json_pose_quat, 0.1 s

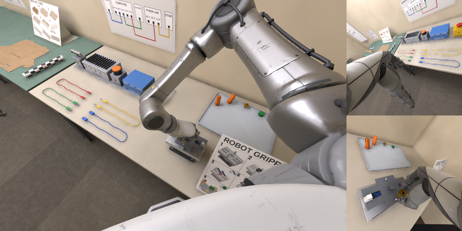R 385 -153 162, 0 -1 -100, -25 -97 1, 17, tips 16 34 133, 26 68 135, 6 67 135, -11 47 60. L 473 401 372, 0 0 -100, -100 0 0, 104, tips 9 10 133, 25 -112 135, 6 -113 135, -11 -113 131. Base. Camera 124 -18 729, 56 -18 -81, -30 -95 0
{"right": {"position": [0.385, -0.153, 0.162], "rotation": [0.006, 0.992, -0.128, 0.003], "gripper": 0.017, "thumb": [0.016, 0.034, 0.133], "index": [0.026, 0.068, 0.135], "middle": [0.006, 0.067, 0.135], "ring": [-0.011, 0.047, 0.060]}, "left": {"position": [0.473, 0.401, 0.372], "rotation": [0.001, 0.707, -0.707, -0.001], "gripper": 0.104, "thumb": [0.009, 0.010, 0.133], "index": [0.025, -0.112, 0.135], "middle": [0.006, -0.113, 0.135], "ring": [-0.011, -0.113, 0.131]}, "base": [0.000, 0.000, 0.000]}

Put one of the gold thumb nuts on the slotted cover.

{"right": {"position": [0.384, -0.149, 0.151], "rotation": [0.003, 0.993, -0.121, 0.002], "gripper": 0.003, "thumb": [0.017, 0.062, 0.122], "index": [0.023, 0.052, 0.129], "middle": [0.006, 0.054, 0.129], "ring": [-0.011, 0.046, 0.060]}, "left": {"position": [0.473, 0.399, 0.372], "rotation": [0.000, 0.707, -0.707, -0.001]}}
